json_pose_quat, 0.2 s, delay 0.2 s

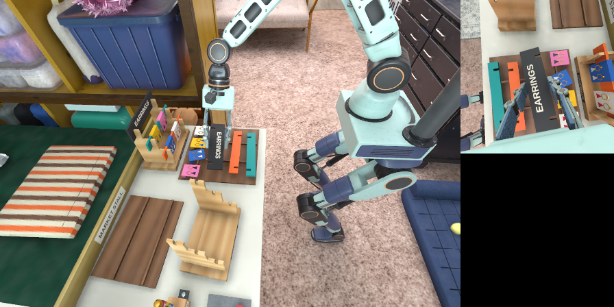R 545 158 78, 9 40 -91, 99 10 14, 50. Base. Camera 406 665 642, 12 -63 -77, -99 -10 -7
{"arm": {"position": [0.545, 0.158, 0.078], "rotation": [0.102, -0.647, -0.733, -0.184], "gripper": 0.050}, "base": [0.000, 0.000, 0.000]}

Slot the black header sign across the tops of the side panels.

{"arm": {"position": [0.543, 0.178, 0.110], "rotation": [0.002, -0.558, -0.807, -0.192], "gripper": 0.040}}
